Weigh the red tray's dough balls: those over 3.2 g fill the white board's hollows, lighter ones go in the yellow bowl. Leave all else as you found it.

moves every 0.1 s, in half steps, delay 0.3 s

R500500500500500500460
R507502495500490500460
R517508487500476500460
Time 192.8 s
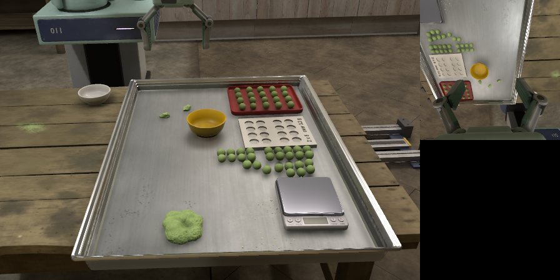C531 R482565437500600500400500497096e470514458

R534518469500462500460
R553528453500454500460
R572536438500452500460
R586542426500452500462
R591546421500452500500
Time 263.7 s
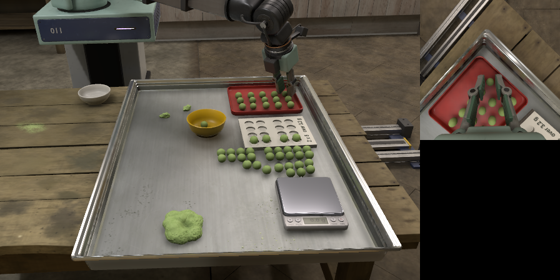C531 R548616497524593526573500432022e514560497

hold
hold
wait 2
R500484500
R501468496498498500500
R499450471498490500500
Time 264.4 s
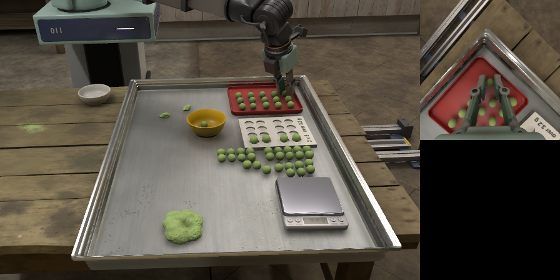C531 R548616497524593526573500432016e514560497

R496444440500480500500
R494454406500472500500
R493470381500470500500
R491486366500468500500
R491494358500468500500
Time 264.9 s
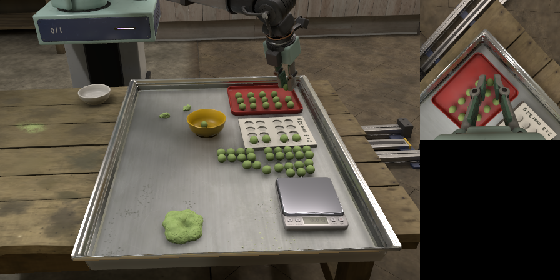C531 R547607490522593528578500438016e515553489

R491498356500468500500
R491500356500468500500
R491500358500468502500
R489500358500468502500
R491500358500468502500
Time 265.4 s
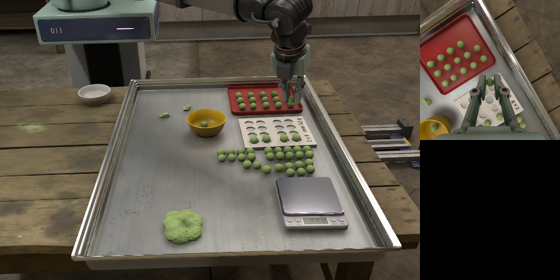C531 R545606462516593532590500457016e519552461

R491500358500470500500
R491500358500470500500
R491500358500468500500
R491500356498468500500
R491500358500468500500
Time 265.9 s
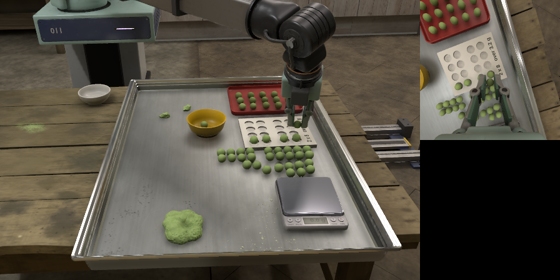C531 R544606436509593535597500476016e522552438

R490502360500468500500
R491504366500468500500
R491512381498468500500
R493520401498470500500
R495528434
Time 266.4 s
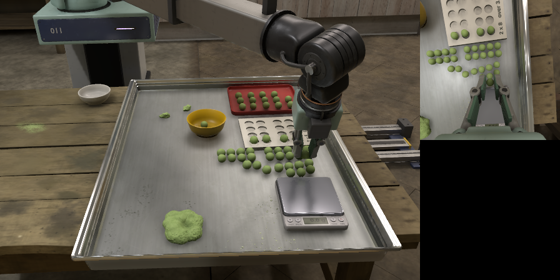C531 R541606405500593536600500500016e527552405

R496530463500488500500
R498524486
R499516496500498502506
hold
hold
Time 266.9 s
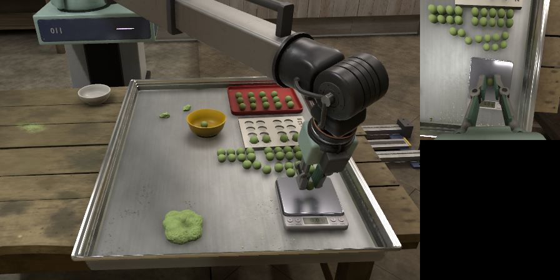C531 R540610392495593535599500514016e529555393

hold
hold
hold
hold
R502502500
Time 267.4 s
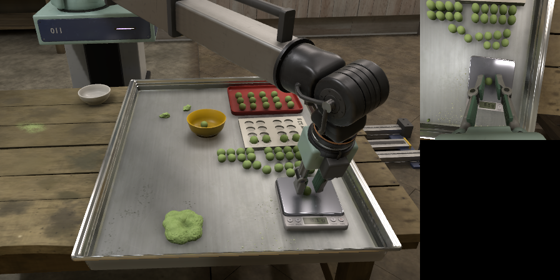C531 R540611391494593535599501514022e529557392

R502502500500502498500
hold
R500502500
R498502500500500500500
hold
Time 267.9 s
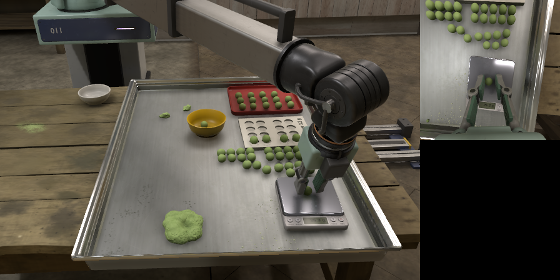C531 R540612392495593535599500513022e529557392

R500500500
hold
hold
hold
hold
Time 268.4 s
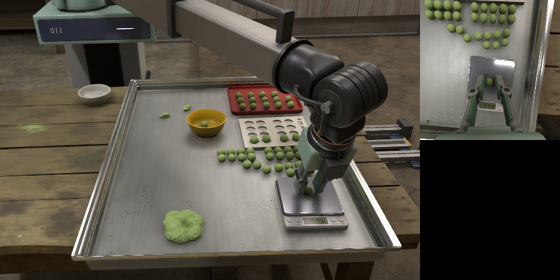C531 R540612392495593535599500513022e529558392

hold
hold
hold
R498500502
R495500503500500500492
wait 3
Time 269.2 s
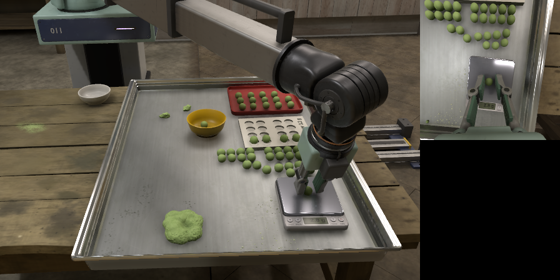C531 R540612392495593535599500513022e529558392

hold
hold
R500486502
R495472505
R479456529500498500500
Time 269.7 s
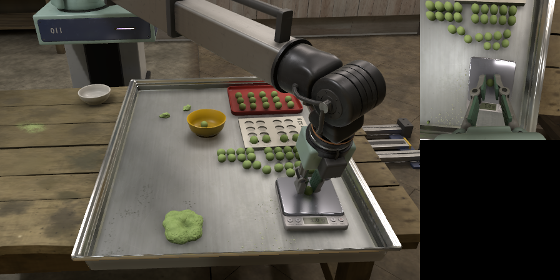C531 R540612392495593535599500513015e528558392

R460452554
R439462583500496500500
R426476599500496500500
R418488607500496500500
R415494611500496500500
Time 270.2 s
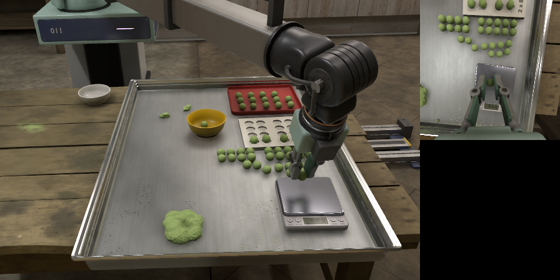C531 R535605399495593535599500514015e524551399

R415498613502496500500
R417500613502496500500
R417500613502496500500
R417500613500496500500
R415500611500496500500
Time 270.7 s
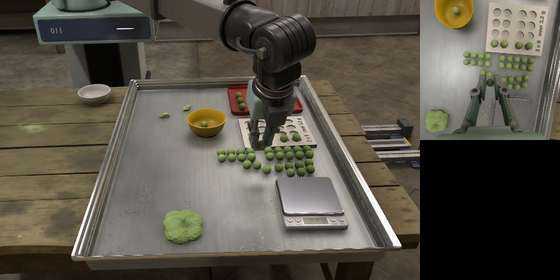C531 R518603421494593535599500517015e507550422

R418502607500496500500
R428506595500496500500
R441510581500496502500
R457514557500496502500
R471514538502496502500
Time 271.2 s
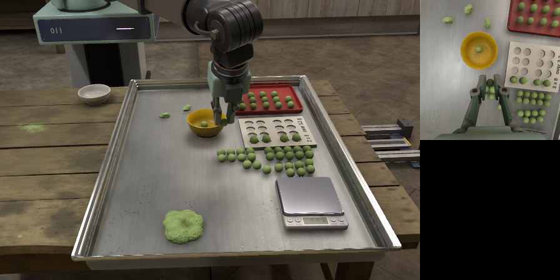C531 R502603443493594535598499520015e491550444

R484512520
R492506509502498500500
hold
hold
hold
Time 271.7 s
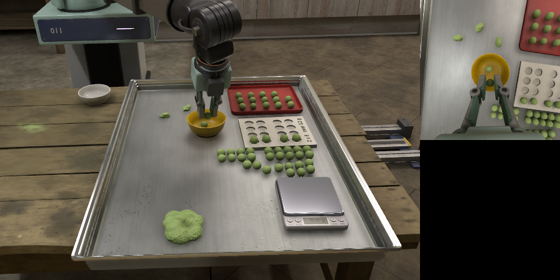C531 R496606451492593535598500522015e486552452

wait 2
R502510500
R504518499
R504530499
R502536498
R502536500498500500500
R500532500
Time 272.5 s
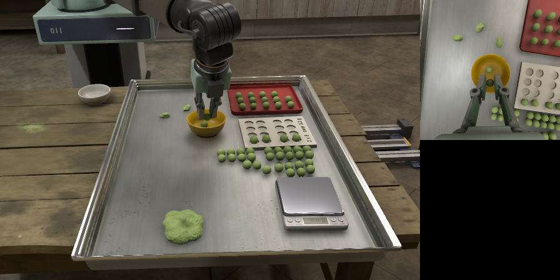C531 R496608451492593535597500522015e487554452

R500524500
R500516500
R500508500
R500504500500500500506
hold
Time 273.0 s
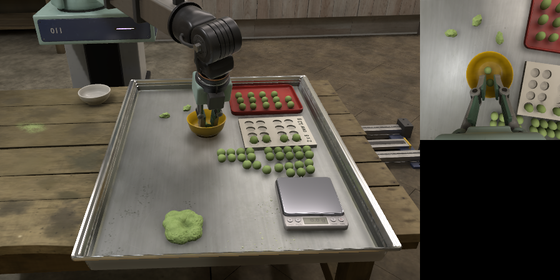C531 R496614451492593535597500522015e487559452

hold
hold
hold
hold
hold
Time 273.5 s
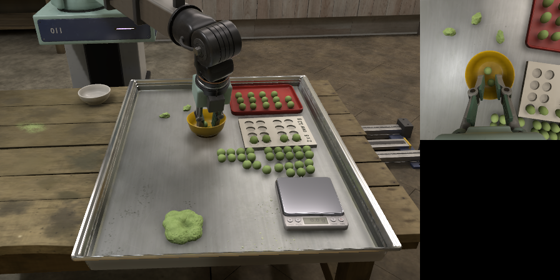C531 R496615451492593535597500522022e487560452

hold
R500484500
R504466503500502500500
R519448520500516500500
R539440541500530500500
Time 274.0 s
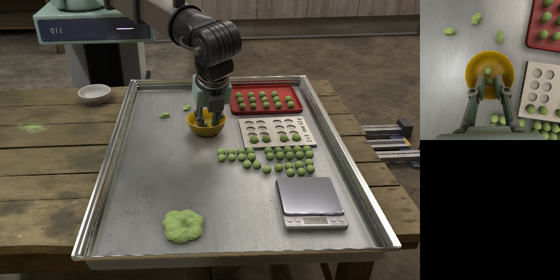C531 R496615451492593535597500522022e487559452

R565452568502542500500
R584470588500548500500
R598488601500550500500
R603496608500550498500
R604498610500550498500
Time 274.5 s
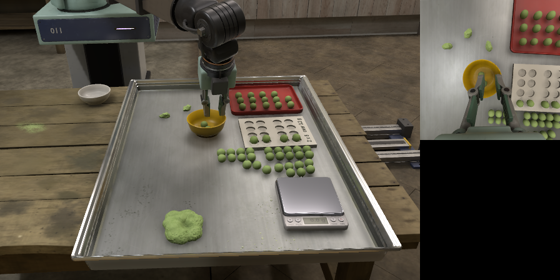C531 R501606456496594535600500510022e489552457

R604500610502550498500
R605502608502550498500
R601506605502550498500
R589516593500550498500
R574526578500550500500
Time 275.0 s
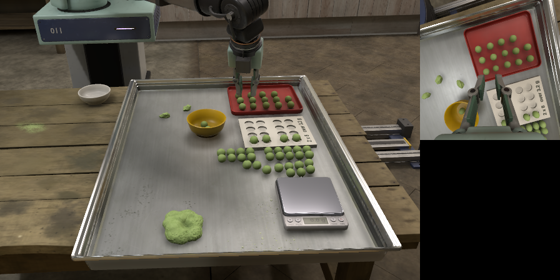C531 R522604477509594534597500475022e499551476

R550532551500550500500
R529532530500548498500
R514522513500534498500
R505512505500520498500
hold
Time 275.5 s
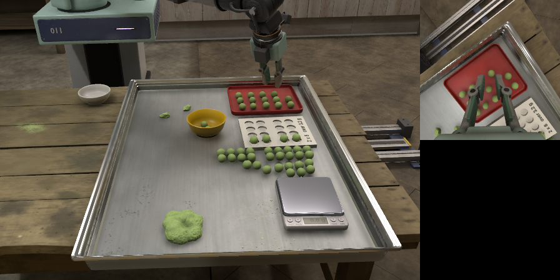C531 R539608495520594529583500444022e508553494

hold
hold
hold
hold
R500508500
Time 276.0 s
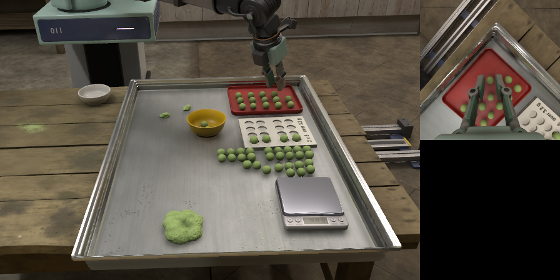C531 R541611496525593526573500431022e507556497

R500518502
R500524500
R500524500
R500518500
R500514500
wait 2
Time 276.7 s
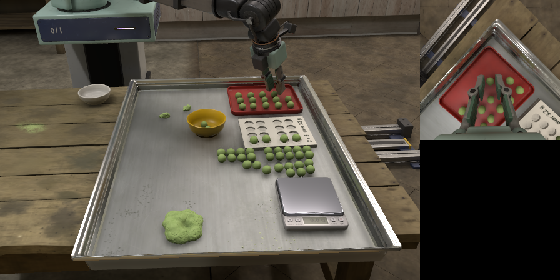C531 R541614497525593526573500432022e507559497

R500502500
R500502500500500502493
hold
R500500500
hold
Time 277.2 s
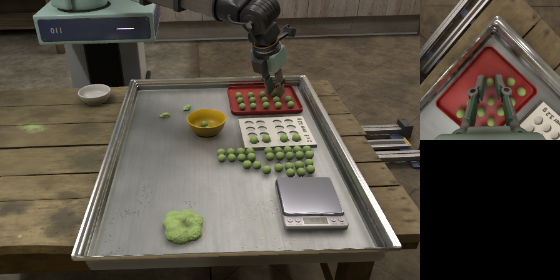C531 R541616497525593526573500432022e507560497

hold
hold
R500486500
R499470496500500498500
R499452471500504498500
R500444441500506498500
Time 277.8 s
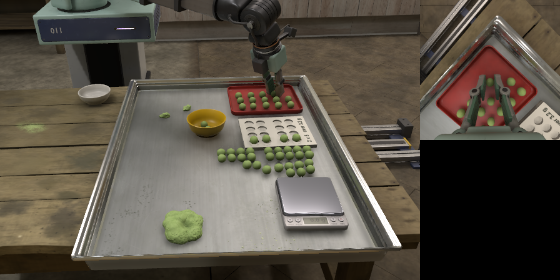C531 R541615497524594526573500432017e507560497

R503454405500510500500
R503472381500510500500
R501486366500512500500
R500494360500512500500
R501498358500512500500
